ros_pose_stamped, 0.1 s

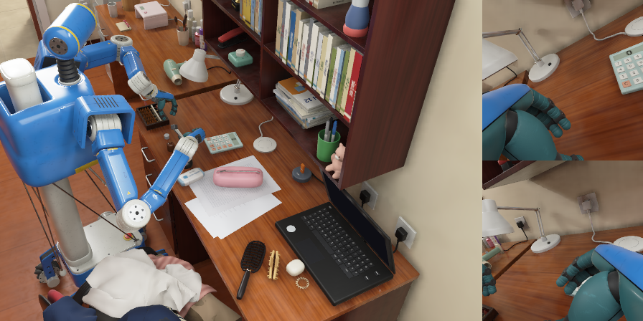R 413 -178 138, 1 87 -50, 100 -4 -6, 49, tips 15 15 124, 21 79 125, 4 78 125. L 423 0 124, -1 -12 -99, -97 -22 3, 36, tips 15 -21 124, 21 -72 126, 4 -72 125. Camera -346 -1575 1399, 44 60 -66, 81 -59 1
right_pose: {position: {x: 0.4130, y: -0.1778, z: 0.1378}, orientation: {x: -0.635, y: -0.589, z: -0.343, w: 0.364}}
right_gripper: {position: 0.0487}
right_thumb: {thumb_x: 0.0151, thumb_y: 0.0150, thumb_z: 0.1241}
right_index: {index_x: 0.0210, index_y: 0.0788, index_z: 0.1249}
right_middle: {middle_x: 0.0042, middle_y: 0.0785, middle_z: 0.1249}
left_pose: {position: {x: 0.4227, y: 0.0001, z: 0.1238}, orientation: {x: 0.780, y: -0.623, z: 0.034, w: 0.047}}
left_gripper: {position: 0.0362}
left_thumb: {thumb_x: 0.0150, thumb_y: -0.0213, thumb_z: 0.1243}
left_index: {index_x: 0.0211, index_y: -0.0725, index_z: 0.1255}
left_middle: {middle_x: 0.0042, middle_y: -0.0724, middle_z: 0.1254}

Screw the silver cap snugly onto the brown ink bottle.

right_pose: {position: {x: 0.3979, y: -0.1541, z: 0.1031}, orientation: {x: -0.613, y: -0.618, z: -0.339, w: 0.357}}
right_gripper: {position: 0.0489}
right_thumb: {thumb_x: 0.0153, thumb_y: 0.0146, thumb_z: 0.1242}
right_index: {index_x: 0.0210, index_y: 0.0790, index_z: 0.1249}
right_middle: {middle_x: 0.0042, middle_y: 0.0784, middle_z: 0.1249}
left_pose: {position: {x: 0.4154, y: 0.0024, z: 0.1035}, orientation: {x: 0.787, y: -0.616, z: 0.016, w: 0.026}}
left_gripper: {position: 0.0363}
left_thumb: {thumb_x: 0.0154, thumb_y: -0.0206, thumb_z: 0.1245}
left_index: {index_x: 0.0210, index_y: -0.0721, index_z: 0.1257}
left_middle: {middle_x: 0.0042, middle_y: -0.0721, middle_z: 0.1257}
